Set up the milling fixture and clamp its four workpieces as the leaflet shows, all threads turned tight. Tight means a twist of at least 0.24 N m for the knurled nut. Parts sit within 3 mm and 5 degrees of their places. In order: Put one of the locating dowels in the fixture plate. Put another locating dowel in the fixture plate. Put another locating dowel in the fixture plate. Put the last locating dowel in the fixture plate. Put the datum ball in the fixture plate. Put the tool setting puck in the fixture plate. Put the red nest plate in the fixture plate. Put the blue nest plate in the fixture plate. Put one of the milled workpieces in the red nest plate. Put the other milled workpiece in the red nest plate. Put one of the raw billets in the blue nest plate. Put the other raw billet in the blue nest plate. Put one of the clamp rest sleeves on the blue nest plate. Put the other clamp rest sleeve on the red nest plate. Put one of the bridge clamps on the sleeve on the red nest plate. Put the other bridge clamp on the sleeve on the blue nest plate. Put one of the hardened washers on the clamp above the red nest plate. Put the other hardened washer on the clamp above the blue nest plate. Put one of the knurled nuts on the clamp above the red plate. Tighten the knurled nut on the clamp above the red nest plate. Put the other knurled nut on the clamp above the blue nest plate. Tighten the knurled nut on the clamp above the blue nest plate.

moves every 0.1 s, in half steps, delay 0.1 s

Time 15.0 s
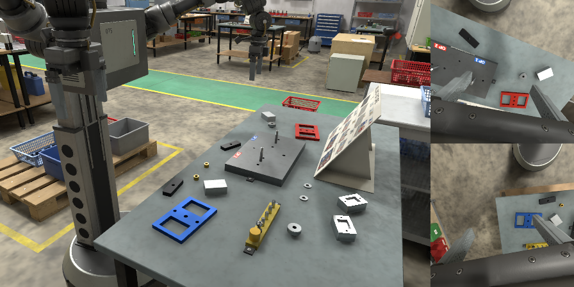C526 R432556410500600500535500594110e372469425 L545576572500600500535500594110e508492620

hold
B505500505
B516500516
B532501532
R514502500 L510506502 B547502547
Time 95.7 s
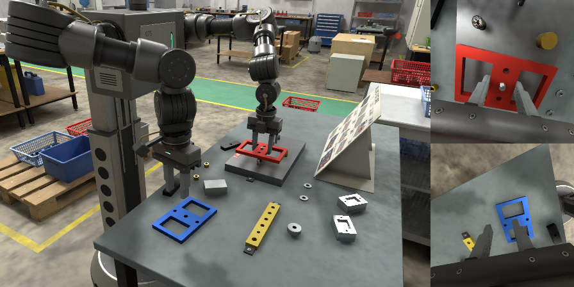C526 R481606405500600500421500562038e426517392 L546626497500600500589500454044e544524550

L498522502
L500522500
L500526500
L500522500
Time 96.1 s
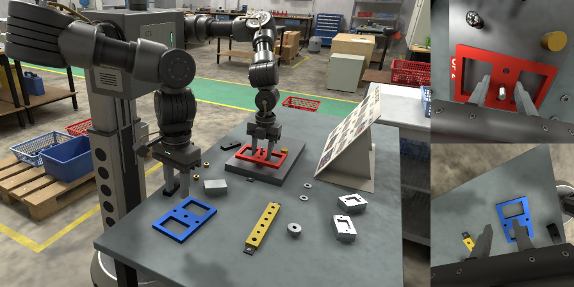C526 R481606405500600500421500562038e426517392 L546631497500600500589500454044e544528549

L498516500
hold
hold
hold
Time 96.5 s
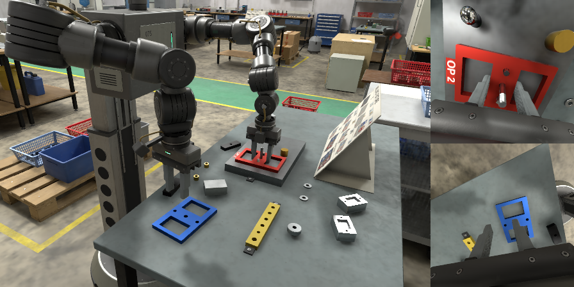C526 R481606405500600500421500562038e426517392 L546633497500600500589500453044e544530549

hold
hold
L500500502
L500502502
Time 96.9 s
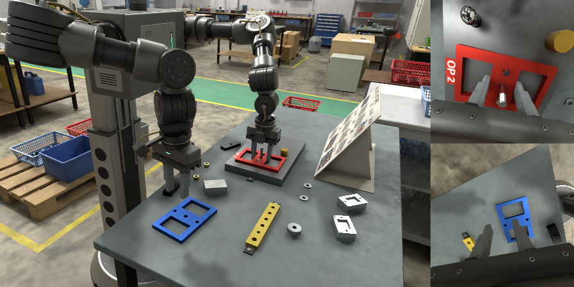C526 R481606405500600500421500562038e426517392 L546633497500600500589500454044e544530549

hold
hold
L500504502500500500511
hold
hold
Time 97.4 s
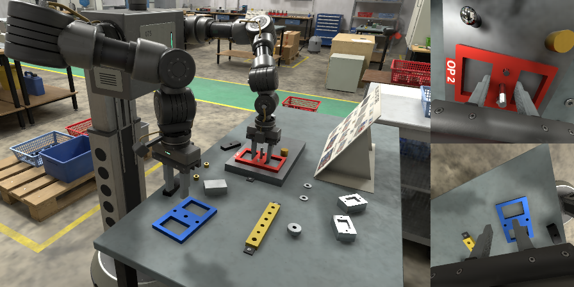C526 R481606405500600500421500562038e426517392 L546633497500600500589500453046e544530549

L500502500
hold
hold
R500502502500496500526 L500490500
R502504504500490500500 L500474500
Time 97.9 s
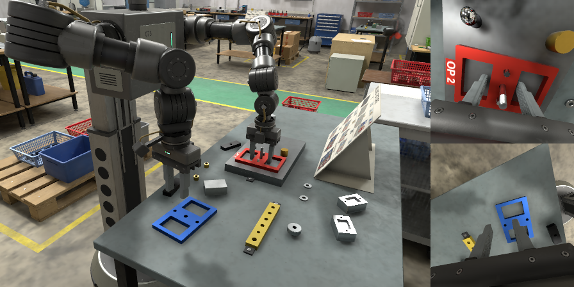C526 R481606405500600500421500561039e426517392 L546633497500600500589500453055e544530549

R502508508500480500500 L500456500
R502512512500472500500 L500444500
R502514514500466500500 L500440500
R502516514500464500500 L500438504
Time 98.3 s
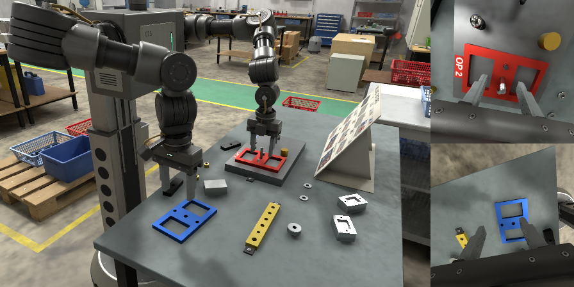C526 R482608407500600500413500549064e426518393 L546625497500600499589500454055e544525550

R502518516500462500500 L506444528e508450528
R504518518500460500500 L514450552
R504516518500460500500 L522466582
R504516518500460500500 L526480600
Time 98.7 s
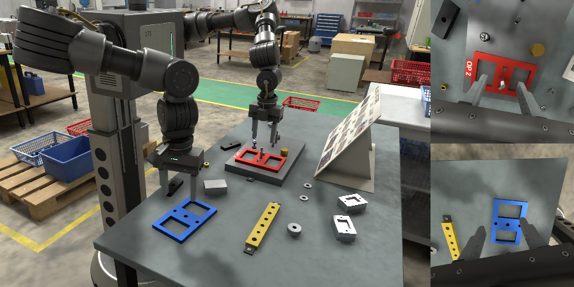C526 R482612410500600500402500520064e429519393 L548613506500600500589500454055e548513561

R504516516500460500500e512500502 L527490610
R504516516500460500500 L527492610
R504516514500462500500 L525492608e522480596
R502518516500462500500 L525492608
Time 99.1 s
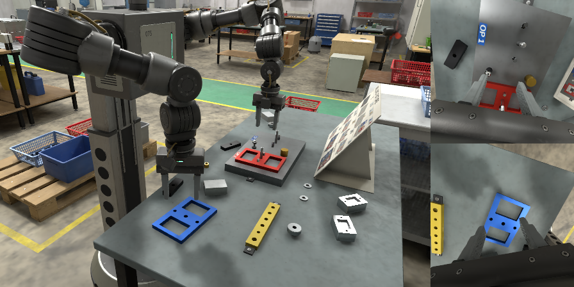C526 R483616413500600500400500492064e432520393 L554611528500600499589500454055e555510581

R502518516500460500500 L527492610502500500500
R502518516500460500500 L527494610
R504518516500460500500 L527494610
R504516516500462498500 L527492608e501510612
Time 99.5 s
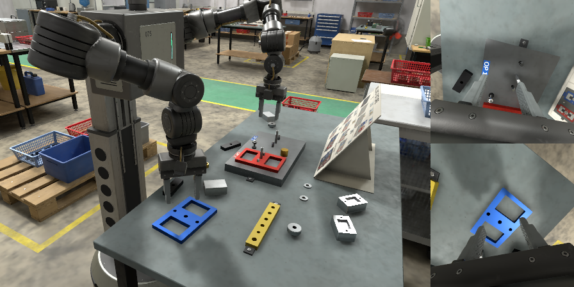C526 R484620416500600500406500465064e435522394 L559610550500600500589500453055e557508602

R502518516500462498500e508520500 L527492608e495514614
R502518516500462500500e508522500 L527492610e489522616
R502518514500460500500 L525492610e481518612
R504516514500460500500 L527492610
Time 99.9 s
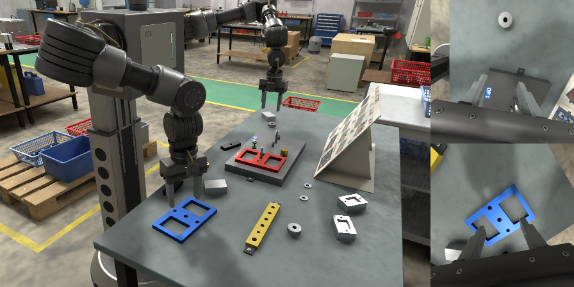C526 R484623419500600500420500441064e437525394 L565608572500600500589500453055e555512626

R502518516500462500500 L526494606
R502518514500464500500 L526494600
R502520512500470500500 L522494586
R502524508500476500500 L518494570
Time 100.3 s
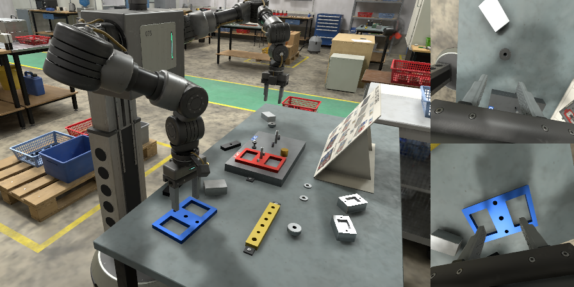C526 R485627422500600500437500422064e440527395 L570607592500600500589500453055e548514644

R500524506500486500500 L512496548
R500520502500494500500 L508498530e488496520
R500512500 L504500514
hold
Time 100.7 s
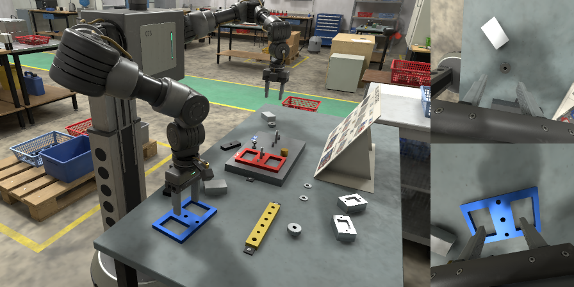C526 R485631423499600500442500418064e442529395 L572607600500600500589500453055e545514649

R500500500500500498500
hold
hold
R500512500
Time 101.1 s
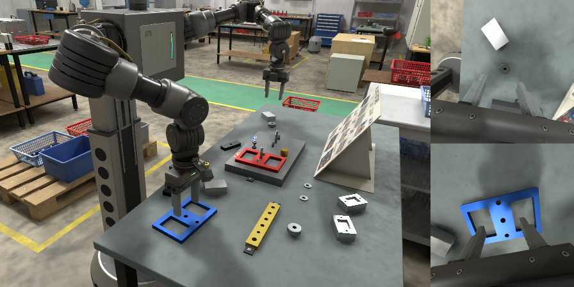C526 R485631423500600500443500418064e442529395 L572606600500600500589500453055e546513649

R498524500
R498536502
R498540502500498500500
R500534502e502532500 Le500500500
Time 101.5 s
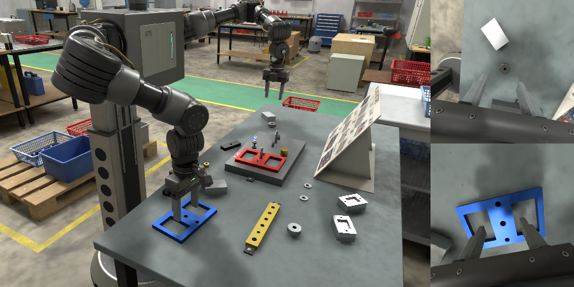C526 R485638423500600500443500418064e443534395 L572607600500600500589500453055e546513649

R498522500e494528498
R498512500
hold
hold
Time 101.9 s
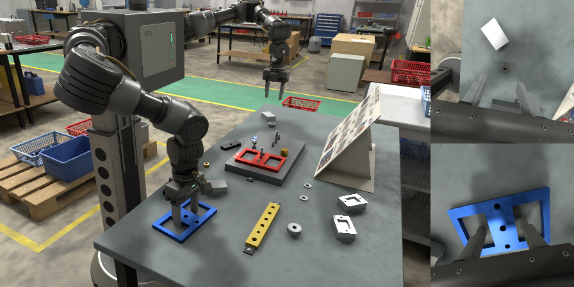C526 R485641423500600500443500418064e442538395 L572606600500600500589500453055e546513649

R502498500500500500460
R500498500500500500460
R500500500500500500460
R500500500500500500460
R500500500500500500460
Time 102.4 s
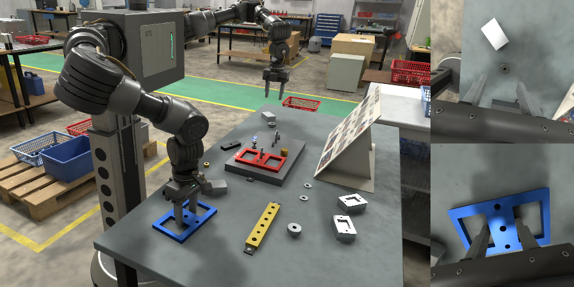C526 R485641423500600500443500418045e443537395 L572606600500600500589500453055e546513649

R500500500500500500490
R500500500500500500490
R500500500500500500490
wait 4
R500488500
R500474500
R502450500
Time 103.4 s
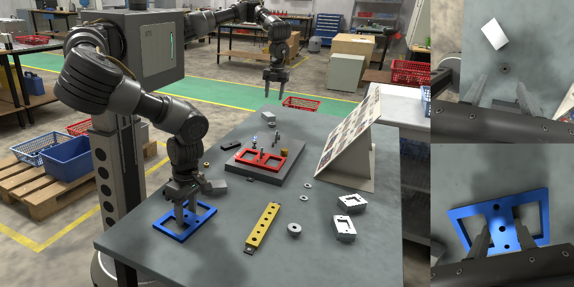C526 R485640423500600500443500418045e442537395 L572607600500600500589500454055e546514649

R498428502
R500412502
R500412502
R500420500
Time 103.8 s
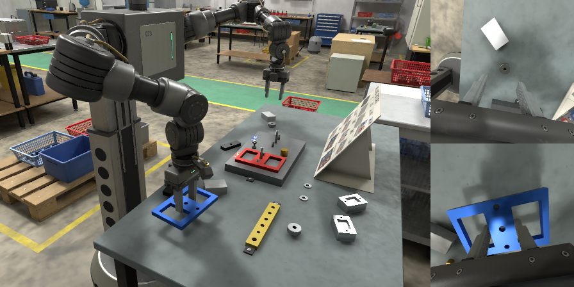C526 R485625423501600500443500418045e439527394 L572606600500600500589500454055e546513649

R500434500e490458502
R500452500e496466504
R500470500
R500486502
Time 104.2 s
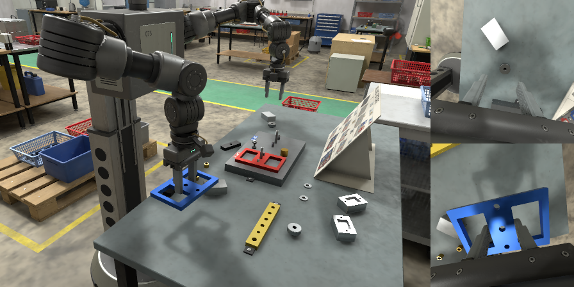C526 R485613423500600500443500418045e437521394 L572606600500600500589500454055e546513649

hold
hold
hold
B500500502
B500500509
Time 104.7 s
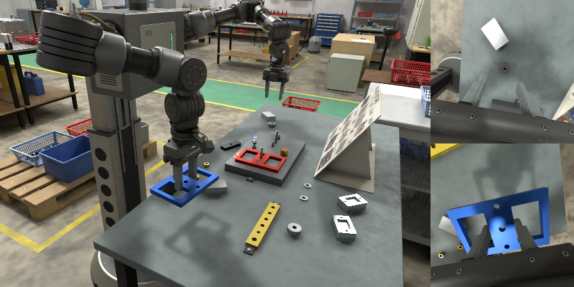C526 R485612423500600500443500418045e437521394 L572607600500600500589500454055e545513649

B500500521
L498500504 B500500533
R502496504 B500500543
B500500552
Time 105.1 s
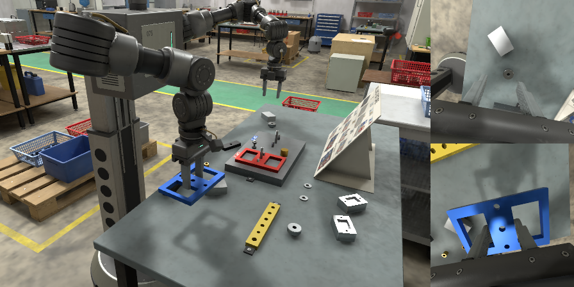C526 R493613428500600500449500414045e450521396 L568606609500600500591500459055e537513659

R502496502 L500500504 B500500561
B500500568
R500498502 B500500575
L498500502 B500500579
